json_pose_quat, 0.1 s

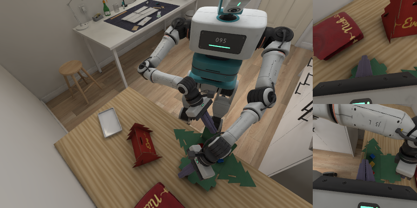R 488 86 135, 19 62 -76, 96 -29 0, 1. L 708 11 24, 35 -39 -85, -74 -67 0, 0. Base. Camera 879 31 775, -54 -32 -78, -42 90 -9
{"right": {"position": [0.488, 0.086, 0.135], "rotation": [0.205, -0.755, -0.559, -0.275], "gripper": 0.001}, "left": {"position": [0.708, 0.011, 0.024], "rotation": [0.112, 0.880, -0.388, 0.250], "gripper": 0.000}, "base": [0.000, 0.000, 0.000]}

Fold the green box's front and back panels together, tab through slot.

{"right": {"position": [0.489, 0.086, 0.135], "gripper": 0.000}}
